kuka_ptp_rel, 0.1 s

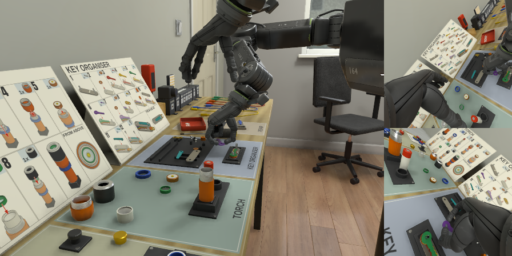R joints 89 34 -113 118 37 -70 100, 484 -71 39, 1 3 -100, 100 3 1, 8, tips 15 24 91, 15 51 93, 6 37 56, -9 35 50, -18 34 45. L joints -56 140 61 103 104 -43 15, 541 93 242, 0 0 -100, -72 70 0, 81, tips 13 10 103, 18 -89 104, 3 -90 105, -11 -90 102, -24 -88 86. Torso joints 676. Base. Camera 661 693 307, -12 -95 -27, -99 13 -1

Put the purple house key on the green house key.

R: PTP_REL {A1 1.36, A2 -1.77, A3 -1.55, A4 0.44, A5 1.18, A6 -1.72, A7 4.64}
R: GRIP(0.0)
L: PTP_REL {A1 0.05, A2 0.03, A3 0.05, A4 -0.04, A5 0.08, A6 -0.09, A7 -0.03}
